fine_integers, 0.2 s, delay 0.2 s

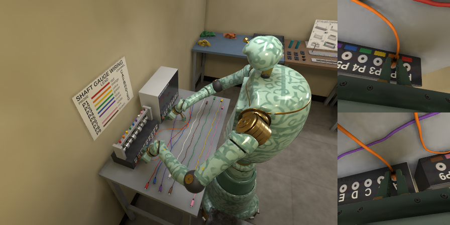R 574 -68 45, 64 2 -77, 0 100 2, 13. L 574 296 44, 63 1 -78, 0 100 1, 13. Base. Camera 122 799 1014, 32 -65 -68, -92 -40 -5
57409,-6796,4480,67,24532,272,1276,57417,29575,4377,3,24622,83,1271,0,0,0

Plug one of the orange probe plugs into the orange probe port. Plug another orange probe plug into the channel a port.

57795,-6808,4549,73,24395,278,6,57787,29670,4330,-10,24434,83,0,34,2,-7
